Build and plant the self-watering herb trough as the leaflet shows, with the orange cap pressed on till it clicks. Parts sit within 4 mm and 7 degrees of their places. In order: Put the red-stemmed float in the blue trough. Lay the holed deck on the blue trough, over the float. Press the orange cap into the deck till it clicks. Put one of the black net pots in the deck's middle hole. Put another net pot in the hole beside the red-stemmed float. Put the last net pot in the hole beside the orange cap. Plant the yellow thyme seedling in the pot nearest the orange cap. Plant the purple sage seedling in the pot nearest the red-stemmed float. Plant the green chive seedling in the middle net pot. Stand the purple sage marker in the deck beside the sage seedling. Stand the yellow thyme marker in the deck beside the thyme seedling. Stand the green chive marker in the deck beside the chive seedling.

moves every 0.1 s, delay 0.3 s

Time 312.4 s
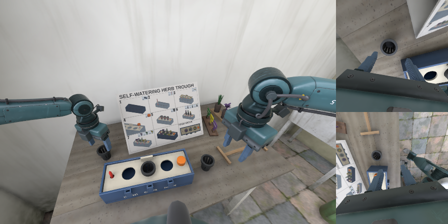C538 R550585312500600500545500411048e617531280 L424619340500600500596500472077e382536286 E504538

L501503500
L501501500
hold
hold
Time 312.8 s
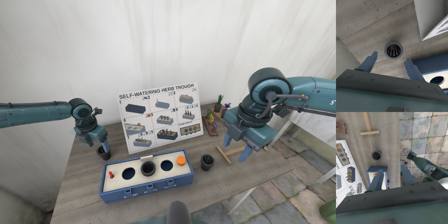C538 R550585312500600500545500411048e617531280 L423623341500600500596500472077e382538286 E504538

L503507504
L505514508
L504516507
L502514503
L500509501
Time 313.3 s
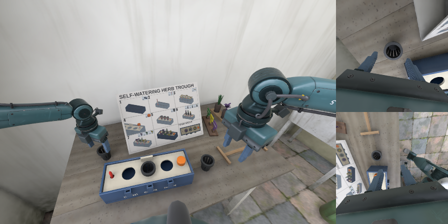C538 R550585312500600500545500411048e617531280 L424625342500600500596500472077e384539288 E504538

L499505500
L500503500
hold
hold
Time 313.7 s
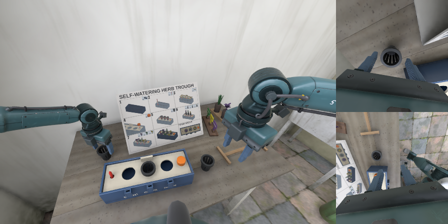C538 R550585312500600500545500411048e617531280 L425630343500600500596500472077e385541290 E504538

L500500500500500500476
hold
hold
hold
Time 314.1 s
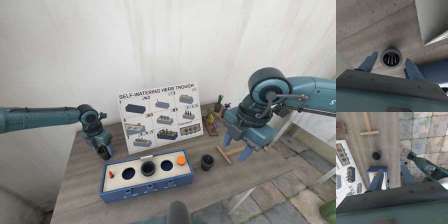C538 R550585312500600500545500411048e617531280 L425630343500600500596500472077e385541290 E504538

hold
hold
hold
hold
